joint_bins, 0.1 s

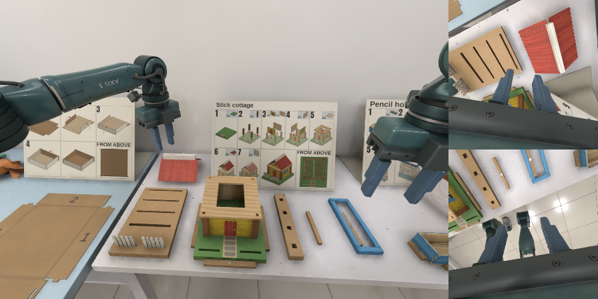R joints 133 47 -113 110 -61 91 58, 397 -202 238, 0 0 -100, -2 -100 0, 55. L joints 106 43 -99 71 -79 96 91, 556 302 177, 0 0 -100, 89 -45 0, 32. Torso joints 292. Base. Camera 117 19 462, 83 18 -53, 22 -98 0

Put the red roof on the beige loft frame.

128 128 128 128 128 128 128 127 124 115 127 103 127 127 144 74 128 128 128 128
